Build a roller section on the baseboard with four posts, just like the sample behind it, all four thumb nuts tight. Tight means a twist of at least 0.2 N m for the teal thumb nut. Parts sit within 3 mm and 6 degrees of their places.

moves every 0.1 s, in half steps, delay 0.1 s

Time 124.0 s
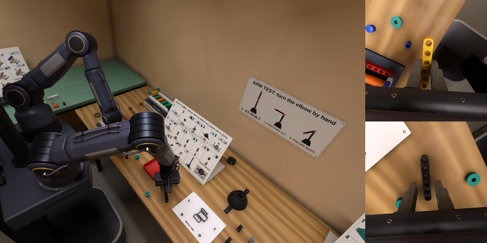C540 R505722380500600500402500480029e488593349 L437703423501600500462500407014e411577449

L428484571500464500500
L434488574500464500500e458472535
L441490577500464502500e458480541
L447492583500464502500e457486545
L454494588502462500500e456490551
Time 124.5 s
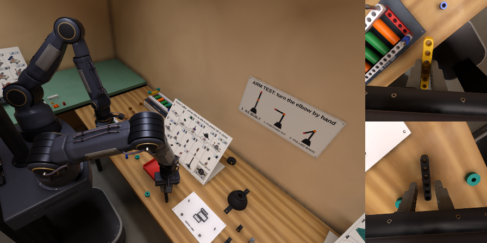C540 R505722380500600500402500480029e488593349 L419699443500600499496499400014e398568457

L459496593502462500500e454494556
L463498595500464500500
L465500597500464500500
L467500596500464500500
L467498596502464500500
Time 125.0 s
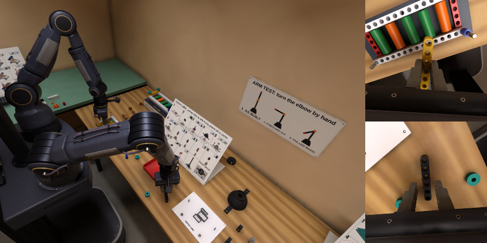C540 R505722380500600500402500480029e488593349 L409699469500600499531499405014e384566473

L465498599502464500500
L467498596500464500500
L468500590500466500500
L475500575502472500500
L480498555502480500500
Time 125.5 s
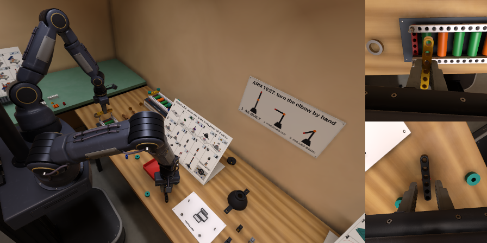C540 R504722380500600500402500480029e488593349 L400699495500600500561500421014e370569485

L489498529500488500500
hold
hold
hold
hold
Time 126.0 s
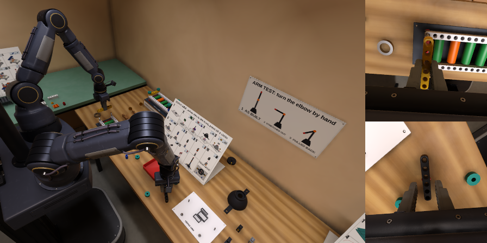C540 R504722380500600500402500480029e488593349 L398699501500600500567500426014e366570488

hold
hold
hold
L500500498
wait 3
L496520496
L493540495
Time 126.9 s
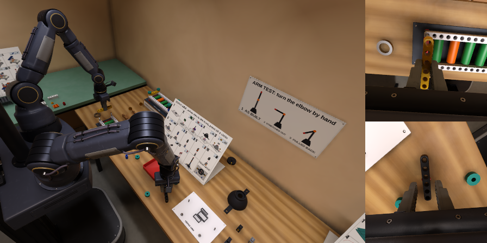C540 R504722380500600500402500480029e488593349 L399700501500600500567500425014e366570487

R498500500 L494540497
L496530498
L498524498
L500520498
L498512500
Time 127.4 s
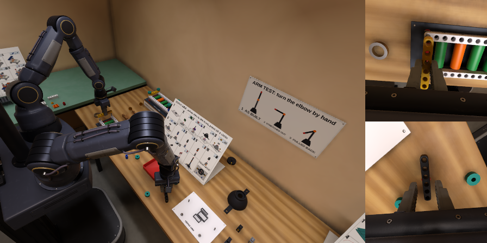C540 R504722380500600500402500480029e488593349 L398709500500600500567500425014e373576491

hold
hold
L500498498
L500500498
L498512498
L498526500
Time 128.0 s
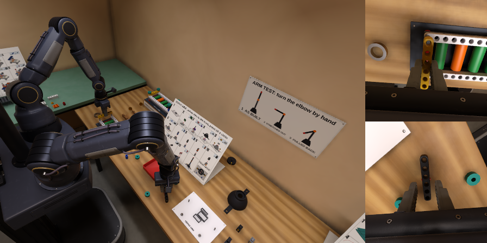C540 R504722380500600500402500480029e488593349 L398710500500600500567500425014e374578491

L498528500
L500522500
L498510498
hold
hold
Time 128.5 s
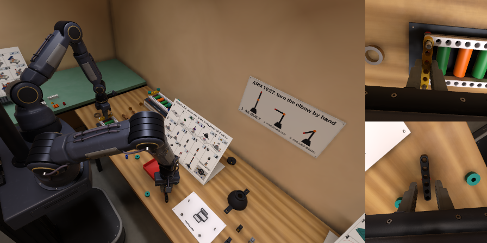C540 R504722380500600500402500480029e488593349 L398716500500600500567500425014e377582493

L498502498500500500510
hold
hold
hold
L500484500
L500460498
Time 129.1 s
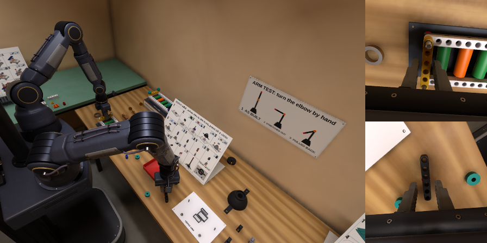C540 R504722380500600500402500480029e488593349 L398716500500600500567500425024e378582493

L510446483500500500506
L529446456
L544458432
L555472417500502500500e544476449
L558484411e554488447
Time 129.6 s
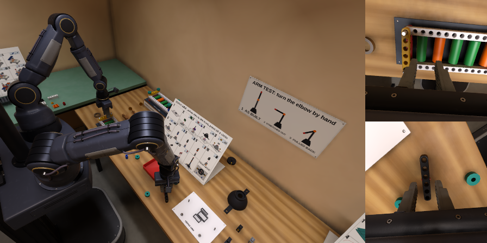C540 R504722380500600500402500480029e488593349 L405704489500600500567500425030e378572484

L560488408e558492445
L560488408e556492441
L560488408500502500500e549496440
L562488408
L560488410
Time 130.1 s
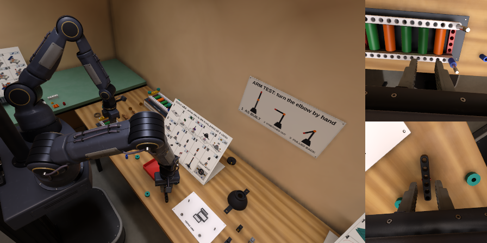C540 R504722380500600500402500480029e488593349 L423700464500600500565501424030e393569468

L558490411
L558494411500502498500
L557510415
L553534419
L545558434
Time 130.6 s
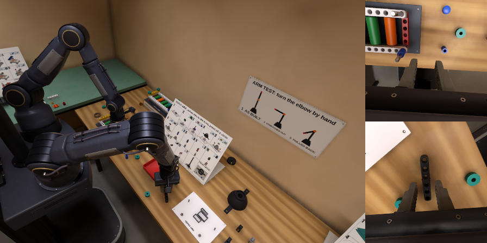C540 R504722380500600500402500480029e488593349 L439701440500600501565501424030e404571451

L529578456
L514576478
L503558494
L498532500
L496512500
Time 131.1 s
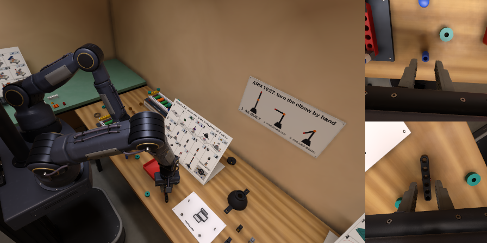C540 R504722380500600500402500480029e488593349 L445719432500600500565501424030e419586441

hold
L498498500
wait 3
L496498502
hold
hold
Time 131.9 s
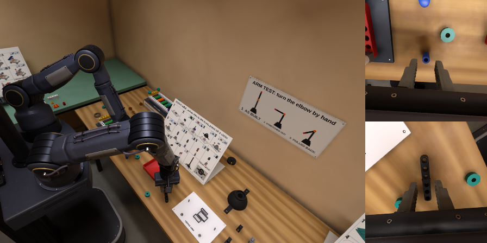C540 R504722380500600500402500480029e488593349 L445719432500600500565500424030e419587441

hold
L498512498
L498526498
L498532500
L498528500
L498524500
